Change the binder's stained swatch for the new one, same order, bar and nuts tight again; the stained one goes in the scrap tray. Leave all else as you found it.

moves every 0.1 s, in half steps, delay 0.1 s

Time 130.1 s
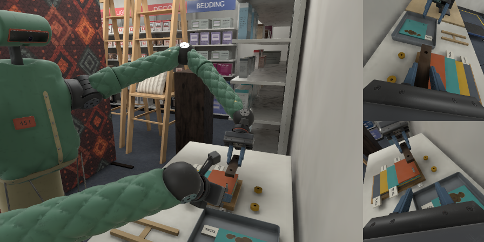C518 R526603395550559564579500438057e379576317 L544606441469560427408500539031e501506572

L488520487
L496512499
hold
hold
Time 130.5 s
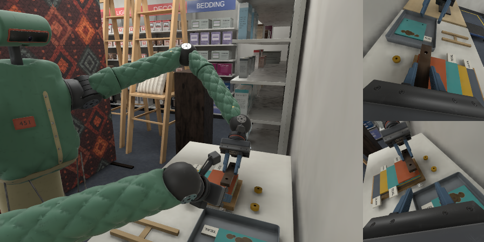C518 R526603396550559564579500438057e379576317 L542611438469560426408500539031e503508571

hold
L498500501
L499504502
L499508504
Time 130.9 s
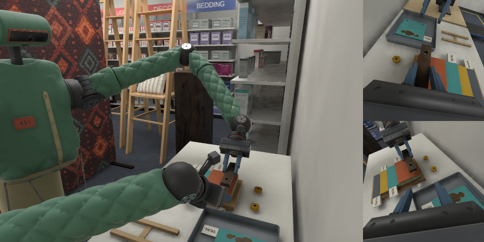C518 R525603395550559564579500438057e379576317 L542611438469560426408500539031e503509570

L499508502
L498506501
L496504499
hold
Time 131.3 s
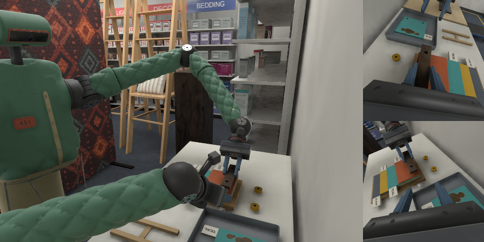C518 R526603395550559564579500438057e379576317 L542613438469560426408500539031e503510570

L498496501
hold
hold
L496502501
L498508501
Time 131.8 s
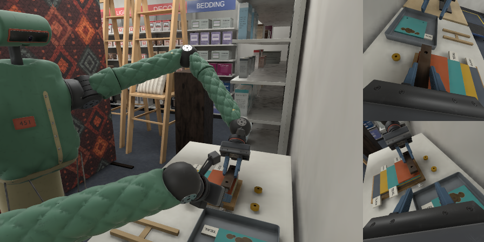C518 R526603395550559564579500438057e379576317 L542614438469560426408500539031e504510570

L498514501
L498518501
L496514501
L496508501
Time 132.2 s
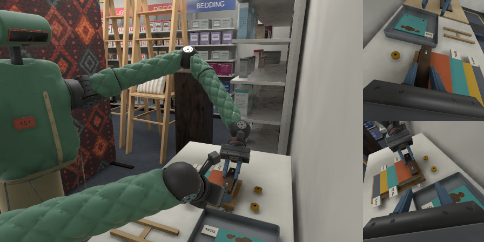C518 R526603395550559564579500438057e379576317 L542618438469560426408500539031e505513569

L495502497
hold
L499498498
L502498501
